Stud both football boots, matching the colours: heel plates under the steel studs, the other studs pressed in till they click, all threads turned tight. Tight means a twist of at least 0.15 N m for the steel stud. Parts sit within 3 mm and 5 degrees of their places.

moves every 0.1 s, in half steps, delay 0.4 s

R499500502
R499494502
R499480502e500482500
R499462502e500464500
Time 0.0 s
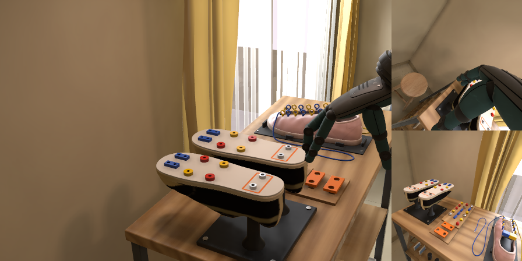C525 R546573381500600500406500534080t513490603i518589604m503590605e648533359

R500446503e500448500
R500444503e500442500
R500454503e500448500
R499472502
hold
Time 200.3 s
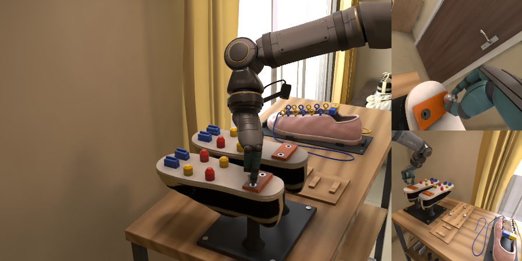C525 R520605427500600500491500400007t511526604i513554605m506537553e593543433

R502502501502506501500
R503502499502518501500t504517494
R503502499502554501500
R503502499500592500500i503483494
R504500500500622500500e583428458
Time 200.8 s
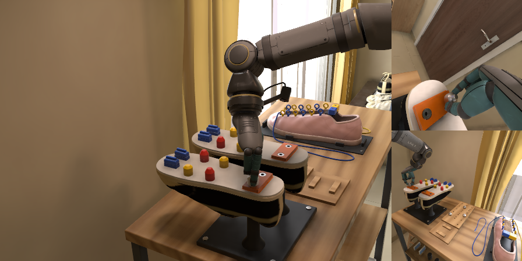C525 R520606426500600500491500400007t511526604i513554605m506537553e592543433

R504502502499636502500
R504502502499642502500
R504502502499642502500
R504502502497632501500
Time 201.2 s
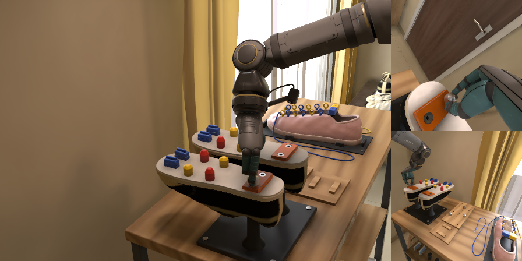C525 R519606426500600501470501405007t512525604i513553605m506537553e597539431

R504502502499622502500
R504502502499612502500t504515495
R503502499499606502500
R503502499499604502500
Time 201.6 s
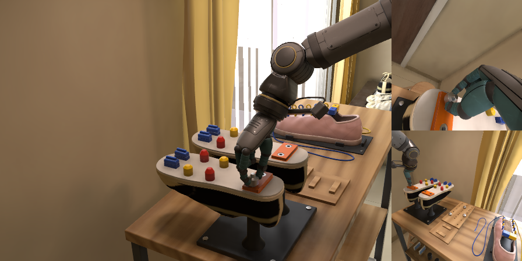C525 R520606426500600501414501449007t512526604i513554605m506537553e610529423

R502502501499612502500e487522398
R502500501502624501500
R502500501504636502500
R502500501504642502500
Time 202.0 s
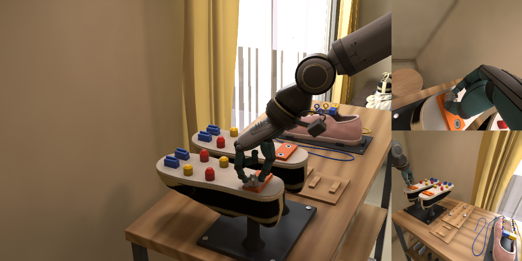C525 R520606426501600500401501510006t513527604i513555605m506537553e616526416

R502500501504644502500
R502500501502642501500
R502500501502642501500
R502502501500642500500
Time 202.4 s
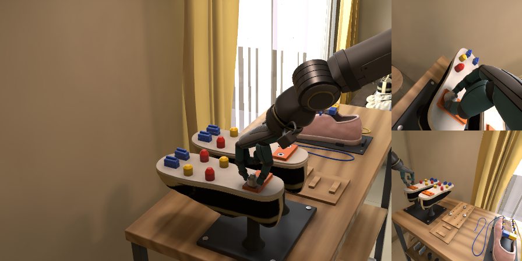C525 R520606426501600499426502567007t513527604i513555605m506537553e613531400

R502502501500642500500
R502502501498640499500i502484495
R504502502499618497500t501508498i501492498
R504502502499582497500t500499500i501500500
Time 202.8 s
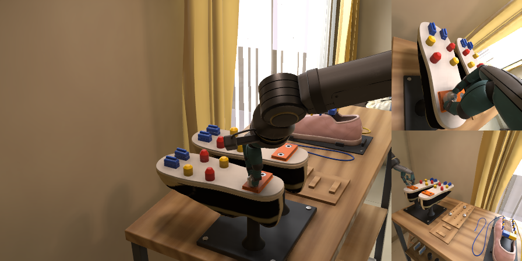C525 R520606426499600500493500600007t514526604i513554605m506537553e601545388

R504502502499518497500i500501500
R502500501498448499500t500499500i500502500
R502498501500392500500t501499500i500503500
R504496502500362500500t500498500i500503500
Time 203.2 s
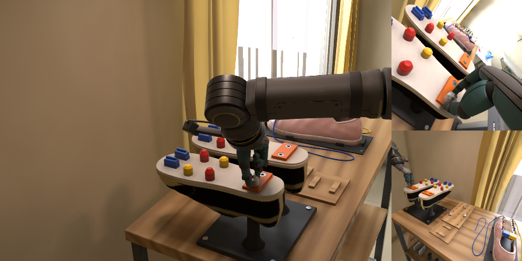C525 R519606426499600500563500578007t513525604i513554605m506537553e584561396

R504496502501350498500
R504498502501348498500t500497500m500500502e621392474
R502500501503346499500i500501500m500500505
R502500501502346501500t500498500m500499506
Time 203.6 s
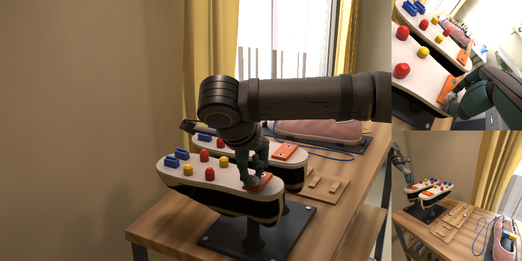C525 R519606426499600500557500582011t513523604i513556605m506537553e585559395

R502500501500348500500i500501500m499499506
R503502499498350499500t499499500m499500505
R503502499500358500500
R500498500501372503500
